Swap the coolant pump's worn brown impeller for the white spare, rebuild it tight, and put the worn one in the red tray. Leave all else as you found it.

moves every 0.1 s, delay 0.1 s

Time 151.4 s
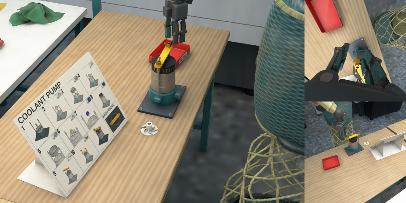C538 R522721648500600499545500411044e596583701

R486500508501506500500
R480499497501507500500
R474499491500507500500e478501489
R471499489500506500500e476503489
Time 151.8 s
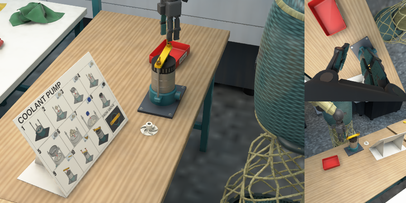C538 R516720651500600500536500407044e590583698

R472500490500507500500e477502487
R481500489500507501500e483499486
R491500487500507501500e489497487
R500499483500506501500
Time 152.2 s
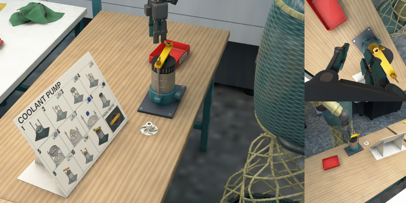C538 R506721646500600500527500404044e582583692

R505499480500506500500
R510499483500507500500
R514499489500507500500
R523499496500506500500
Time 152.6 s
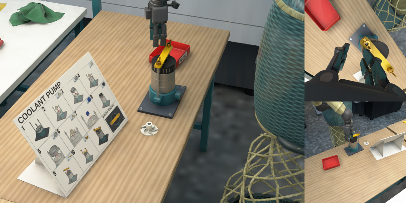C538 R508720639500600501517501401043e582579685

R531500502499506500500e520490501
R535499503499507500500e523490502
R533499503500507500500e522490500
R524499505500506500500e517492499
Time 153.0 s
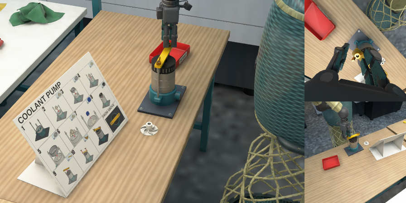C538 R521720640499600500507500400044e591574685

R515500509500506500500e514495501
R508500516500507499500e511499505
R504500520500507499500e510501508
R498500518500506499500e505502506
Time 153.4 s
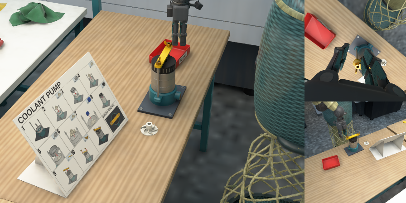C538 R527720645500600500497500400044e596573687

R492500513501506500500e499502503
R482499508501507500500e490502498
R473499504501507500500e483504495
R469500504500507500500e481506495
